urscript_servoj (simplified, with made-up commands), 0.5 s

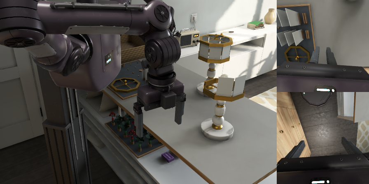R joints 159 54 -143 125 -78 33 -170, 383 -277 1161, 0 0 -100, 69 72 0, 110. L joints 20 120 -72 95 -41 24 -54, 190 656 963, -2 0 -100, 69 -72 -1, 20. Torso joints 805. Base. Camera 519 -871 1594, -27 83 -48, 95 31 -1
right: servoj([2.7740, 0.9454, -2.5010, 2.1803, -1.3553, 0.5751, -2.9591])
right: rq_move(0)
left: servoj([0.3515, 2.0953, -1.2515, 1.6626, -0.7077, 0.4157, -0.9451])
left: rq_move(209)
set_torso([0.805])
set_base([0.000, 0.000, 0.0000])

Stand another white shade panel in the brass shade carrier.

right: servoj([2.7729, 0.9456, -2.5028, 2.1783, -1.3553, 0.5738, -2.9618])
left: servoj([0.4060, 1.9094, -1.6367, 1.3009, -0.4054, 0.5614, -0.9247])
set_base([0.000, 0.000, -0.0002])
